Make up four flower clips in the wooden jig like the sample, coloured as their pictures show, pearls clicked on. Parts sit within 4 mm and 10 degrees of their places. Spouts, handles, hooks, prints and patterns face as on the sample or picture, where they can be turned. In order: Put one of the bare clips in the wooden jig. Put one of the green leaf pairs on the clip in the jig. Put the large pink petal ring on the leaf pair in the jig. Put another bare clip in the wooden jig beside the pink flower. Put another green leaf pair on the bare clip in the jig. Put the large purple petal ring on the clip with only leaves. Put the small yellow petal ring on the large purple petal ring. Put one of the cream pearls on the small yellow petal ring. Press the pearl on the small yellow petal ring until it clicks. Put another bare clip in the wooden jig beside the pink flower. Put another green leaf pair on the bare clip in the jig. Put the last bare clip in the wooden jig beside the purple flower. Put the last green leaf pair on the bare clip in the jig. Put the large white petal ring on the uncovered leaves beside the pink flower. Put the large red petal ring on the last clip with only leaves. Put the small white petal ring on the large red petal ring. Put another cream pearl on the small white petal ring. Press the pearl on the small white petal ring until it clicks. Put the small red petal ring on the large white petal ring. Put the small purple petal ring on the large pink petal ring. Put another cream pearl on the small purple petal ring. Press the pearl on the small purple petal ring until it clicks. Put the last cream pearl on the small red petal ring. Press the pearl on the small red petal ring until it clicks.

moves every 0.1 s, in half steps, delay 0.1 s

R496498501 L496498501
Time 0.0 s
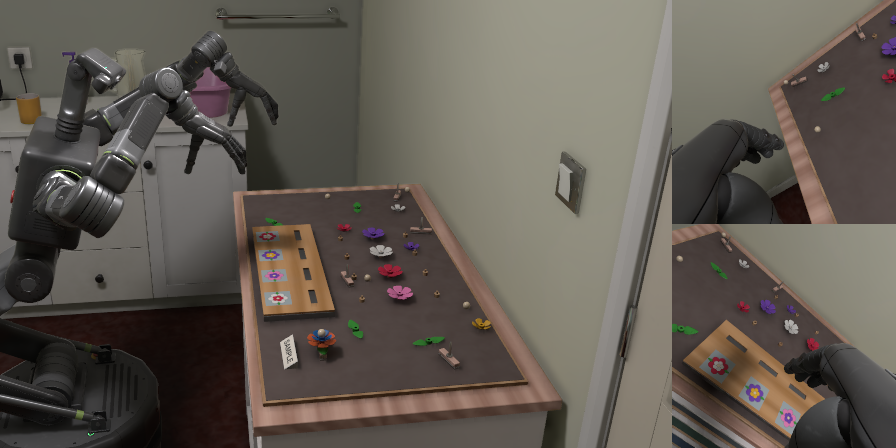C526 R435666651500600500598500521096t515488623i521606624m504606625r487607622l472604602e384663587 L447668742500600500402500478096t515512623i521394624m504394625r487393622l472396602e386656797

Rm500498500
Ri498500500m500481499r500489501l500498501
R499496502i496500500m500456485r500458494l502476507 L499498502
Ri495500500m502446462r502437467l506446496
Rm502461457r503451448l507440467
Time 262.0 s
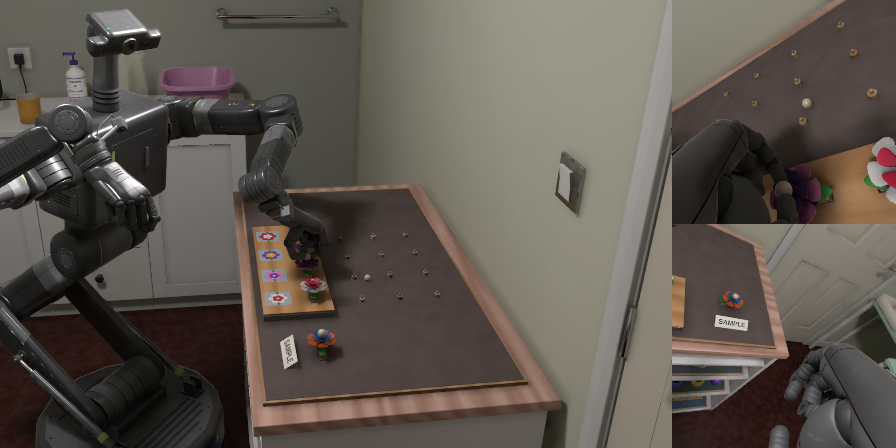C526 R411664563500600500589500455014t517527606i518567608m506543574r490540566l479539560e322651551 L489713629500600500411500455003t517467606i518442608m506455562r490457556l478458551e470651696

hold
L499496502t500497498i501505497
Lt500499499i500502499
L499494502t500501500i500499500
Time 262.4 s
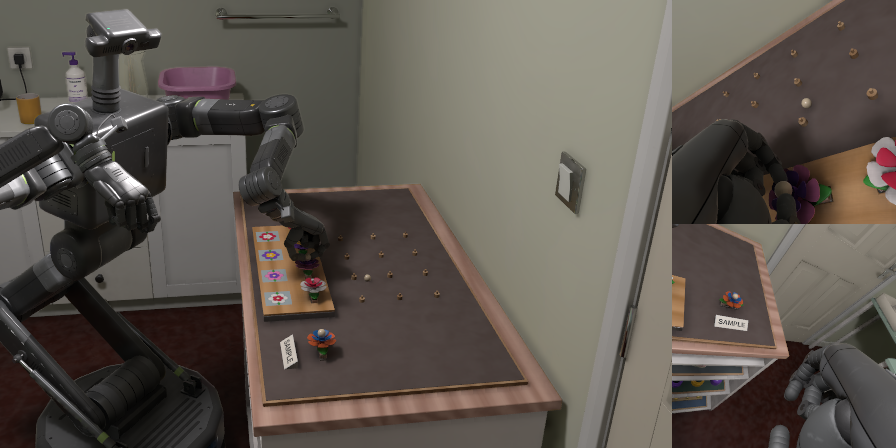C526 R411664563500600500589500455014t517527606i518567608m506543574r490540566l479539560e322651551 L489713629500600500411500455004t517467606i518441608m506455562r490457556l478458551e470651696

L499494502t500502500i500499500
L499492502t500502500i500498500
L499490502t500503500i500498500
L499488502t500503500i500497500
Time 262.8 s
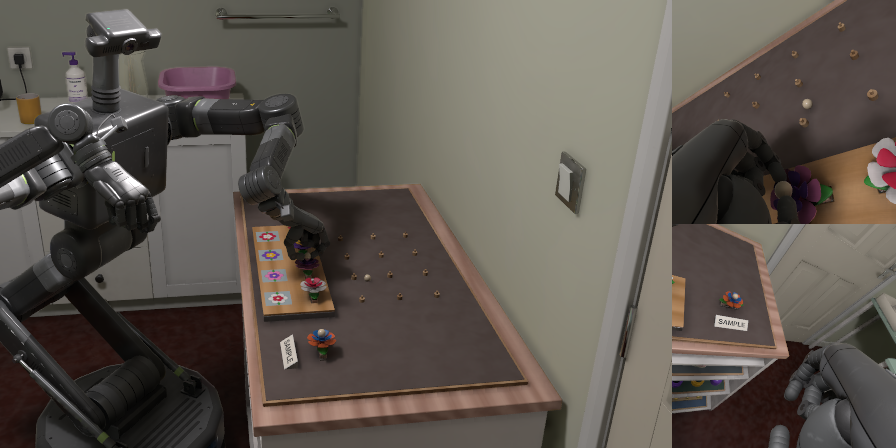C526 R411664563500600500589500455014t517527606i518567608m506543574r490540566l479539560e322651551 L489712629500600500411500455008t517469606i518439609m506455562r490457556l478458551e470650696

L499486502t500501500i499497499m500501504r500501502l500501501
Lm500501506r500502506l501502505
Lm500500506r500501504l501501504
L501498504m500500506r501503504l501501506
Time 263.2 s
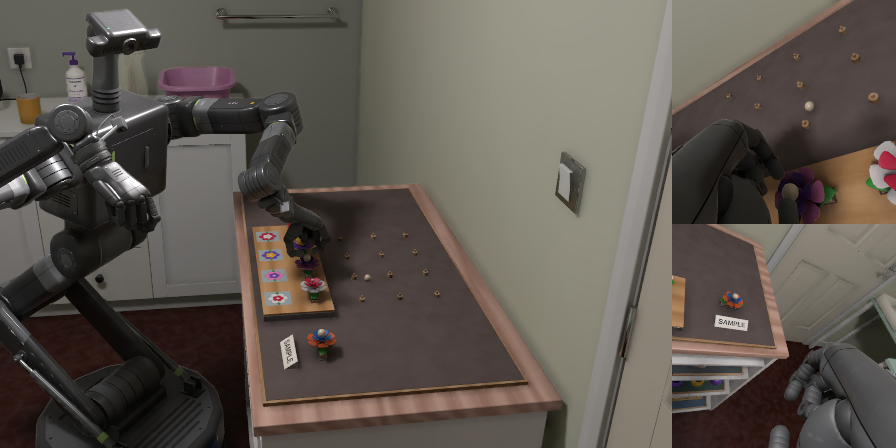C526 R411664563500600500589500455014t517527606i518567608m506543574r490540566l479539560e322651551 L489711629500600500411500455010t517470606i518436608m506456568r490458560l478460554e470649696

Lm500500505r500502504
Lm500501504l500501504
L499496502t500495500i500505500m500500503r500499504l500500502
L499494502
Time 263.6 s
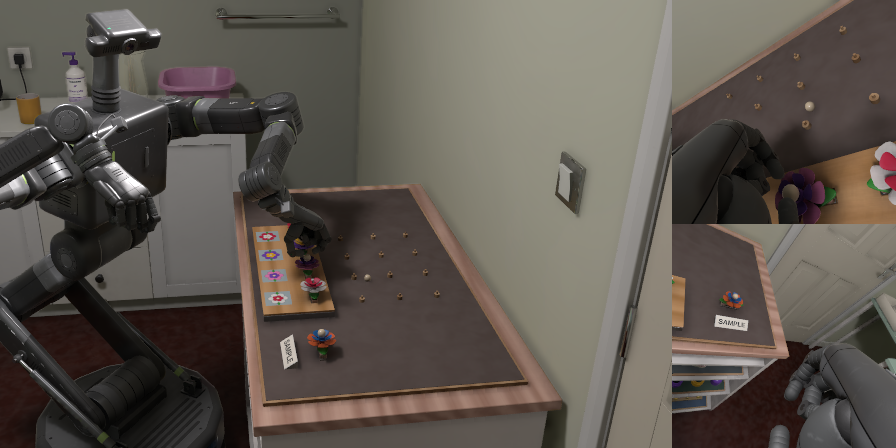C526 R411664563500600500589500455014t517527606i518567608m506543574r490540566l479539560e322651551 L489711630500600500411500455008t517469606i518437608m506457574r490460565l478461559e470649696

L499492502i500505500
L499492502i500505500
Lt500499500i501505500
L500498502t500498500i501505500
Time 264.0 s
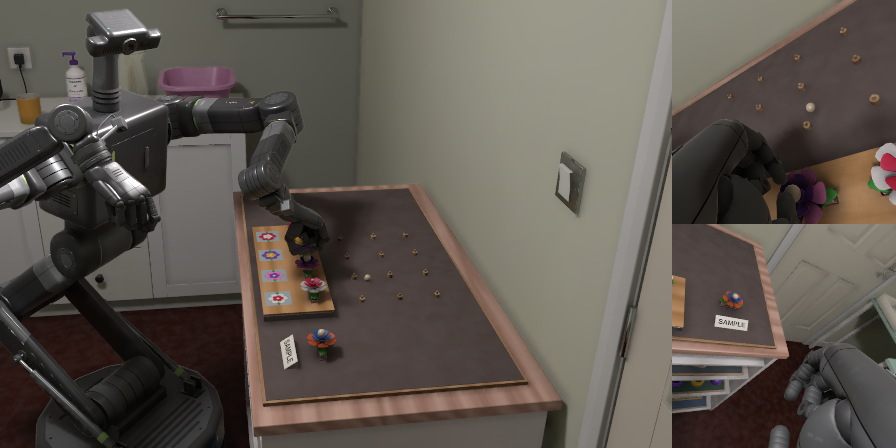C526 R411664563500600500589500455014t517527606i518567608m506543574r490540566l479539560e322651551 L489710629500600500411500455000t517465606i518443608m506456574r490459566l479461560e470649696

L500500502t500497500i501505500
L499502502t500497500i500504500
L499506502t500497500
L499512502t500496500
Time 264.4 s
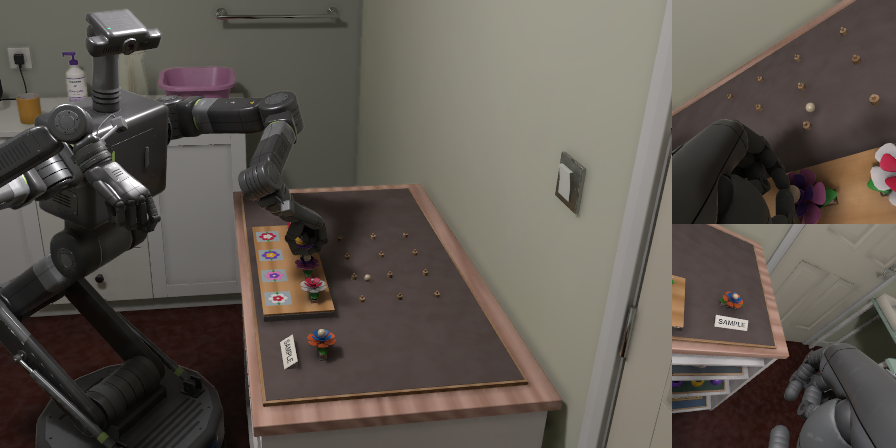C526 R411664563500600500589500455014t517527606i518567608m506543574r490540566l479539560e322651551 L489710629500600500411500455000t517462607i519448608m506456574r490459566l479461560e470649696

L499516502t500496500
L499524502t500496500
L499528504t501501500
L499534504t502489493i502512493m500500498r500500498l500500499
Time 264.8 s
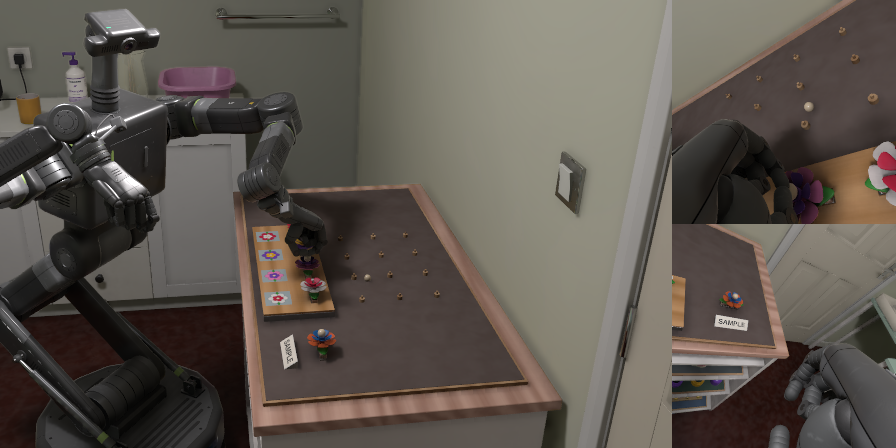C526 R410664563500600500589500455014t517527606i518567608m506543574r490540566l479539560e322651551 L489711629501600500411501455000t517460605i519448606m506456574r490459566l479461560e470650696

L501536504t504478484i505521484m500500497r500500497l501500497
L501536504t507470476i507526476m500500497
L499536502t506471477i506526478m500500497r500500497l501499497
Lt506471478m500500497r500500497
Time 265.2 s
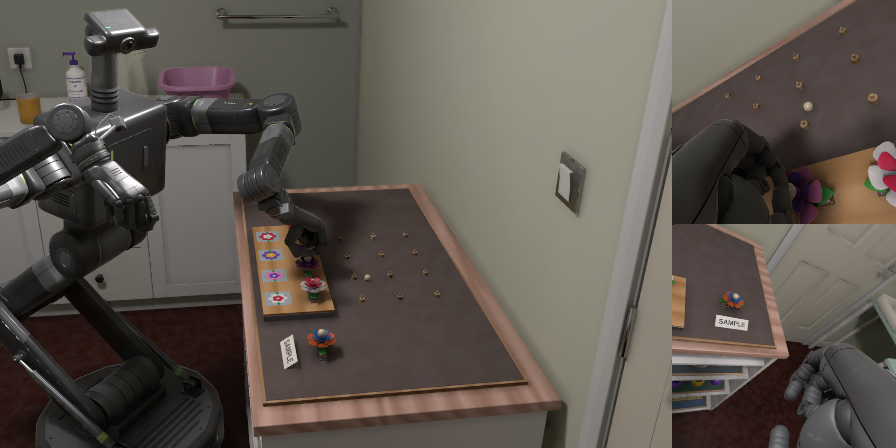C526 R410664563501600500589500455014t517527606i518567608m506543574r490540566l479539560e322651551 L489712629502600499411501454000t517459603i520449604m506456571r490460563l479461557e470650696

L499530504m500500497r500500497l500500498
L499520504t500500504i499501504m500500505r500500504l500501504
L499510504t500499503
L499500504
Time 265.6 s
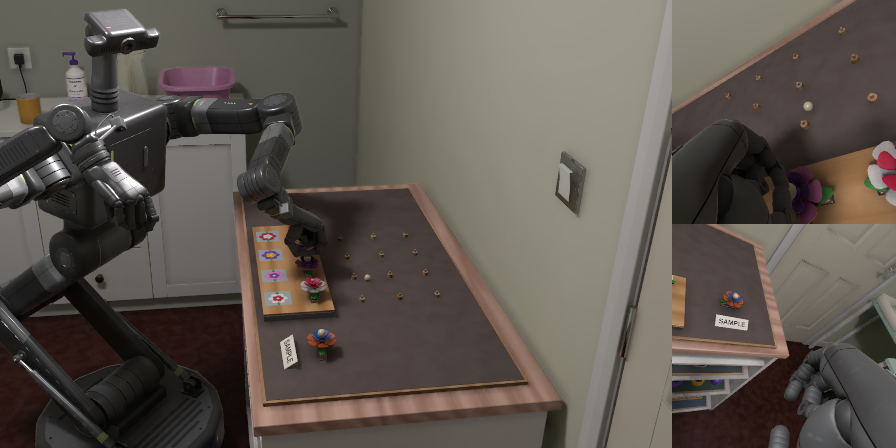C526 R410664563500600500589500455014t517527606i518567608m506543574r490540566l479539560e322651551 L489711629501600500411501455000t517460604i519449606m507456573r490460565l479461559e470650696

L501498504
Lt502495498i501505498m500500499
Lt504481487i504517487m500500497r500500498l500500498
Lt506472476i507525476r500500497
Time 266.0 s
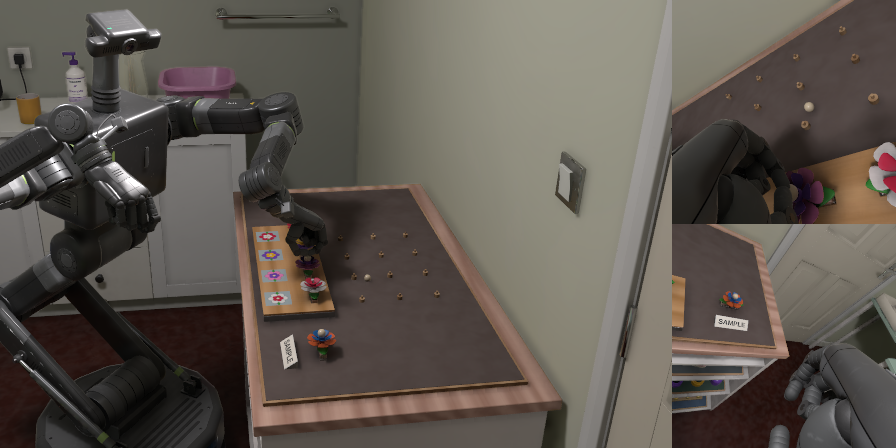C526 R411664563500600500589500455014t517527606i518567608m506543574r490540566l479539560e322651551 L489711629500600500411500455000t517459606i520449607m507456573r490460565l479461559e470649696

Lt507470472i507527473m500500497l501500497
L499498502t507470473i507526474r500500498
L501488504t505479483i505519483l501500500
L509476504t502498495i501501495m500500502r500500502l500500502
